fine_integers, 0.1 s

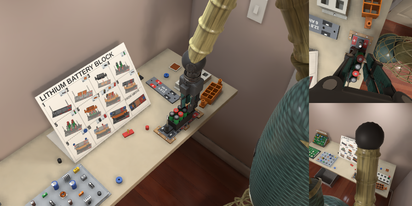R 493 -191 952, 0 0 -100, -94 34 0, 26. Camera 238 683 1964, 28 -60 -75, -91 -42 0
49305,-19081,95228,18080,-25644,38,2622

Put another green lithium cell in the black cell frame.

49273,-19239,96307,18077,-25640,44,3242
